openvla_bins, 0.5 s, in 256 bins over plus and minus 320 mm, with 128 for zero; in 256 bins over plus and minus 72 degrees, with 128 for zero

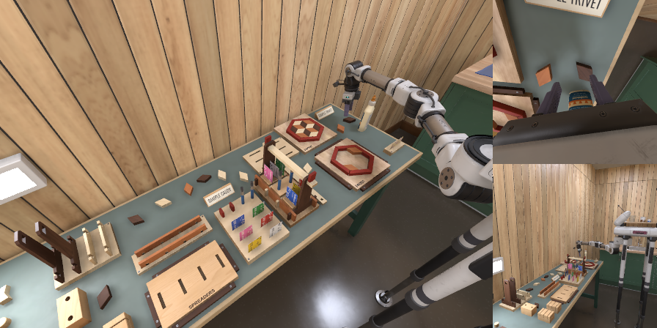R 544 -283 1260, 16 75 65, 56 -61 57, 54. Base. Camera 809, -4 -69 -72

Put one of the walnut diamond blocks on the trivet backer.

134 130 132 128 130 128 126 128 128 128
